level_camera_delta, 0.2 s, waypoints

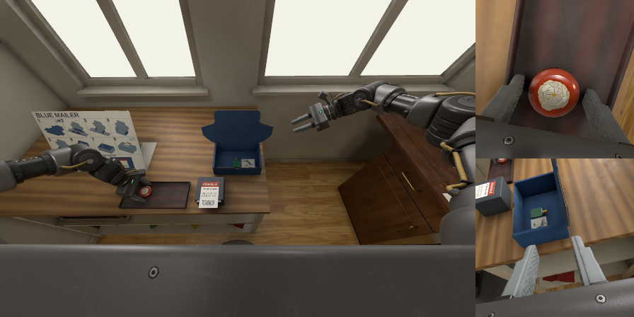R 255 500 509, -82 57 1, 1 0 100, 41. L -431 697 286, 21 98 0, 0 0 -100, 71. Base. Head 0 56. Camera 1519, 0 83 56, 100 0 0

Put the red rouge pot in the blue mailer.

R500500500 L500502500500500500500 B500500500
